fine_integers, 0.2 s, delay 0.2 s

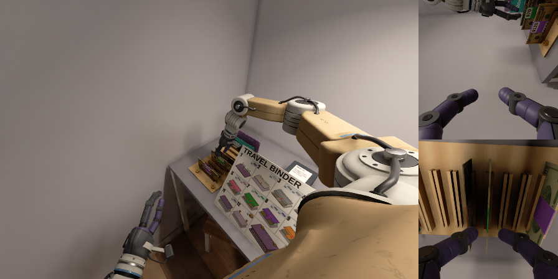R 480 -481 111, 27 0 -96, 0 100 0, 24, tips 0 -20 146, 0 20 147. L 370 -107 230, 66 -75 0, 0 0 -100, 24, tips 0 21 146, 0 -20 146. Base. Head -40 39. Camera 80 -58 669, 59 -50 -63, -65 -76 0
47967,-48127,11126,-26,28726,-27,2356,0,-2038,14615,0,1978,14673,37019,-10693,23022,-6733,18054,-18029,2408,0,2084,14596,0,-1984,14628,0,0,0,-7014,6811

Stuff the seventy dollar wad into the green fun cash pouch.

48236,-48230,9632,-11,28769,13,1087,0,-1309,14617,0,1246,14680,37061,-10648,23020,-6735,18052,-18030,2422,0,2158,14548,0,-1994,14623,8,-3,-1,-6991,6810
